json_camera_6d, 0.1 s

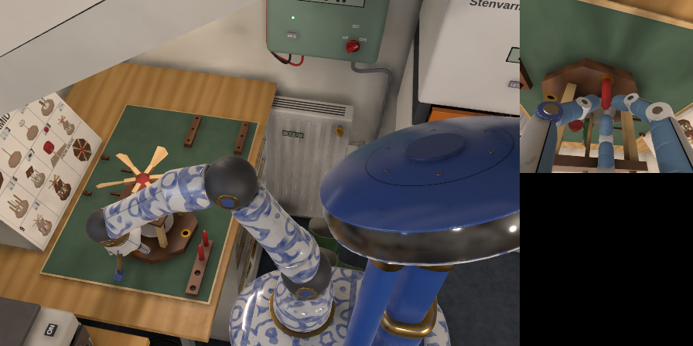R -320 175 1364, 1 26 97, -87 -47 14, 19, tips 0 -18 146, 14 8 146, -16 9 146. Base. Camera 2062, 0 -64 -77
{"arm": {"position": [-0.320, 0.175, 1.364], "rotation": [-0.485, 0.847, -0.218, -0.874, -0.466, 0.136], "gripper": 0.019, "thumb": [0.000, -0.018, 0.146], "index": [0.014, 0.008, 0.146], "middle": [-0.016, 0.009, 0.146]}, "base": [0.000, 0.000, 0.000]}

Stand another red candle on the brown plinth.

{"arm": {"position": [-0.313, 0.186, 1.335], "rotation": [-0.627, 0.742, -0.237, -0.779, -0.600, 0.182], "gripper": 0.025, "thumb": [0.000, -0.021, 0.146], "index": [0.018, 0.009, 0.146], "middle": [-0.018, 0.011, 0.146]}, "base": [0.000, 0.000, 0.000]}
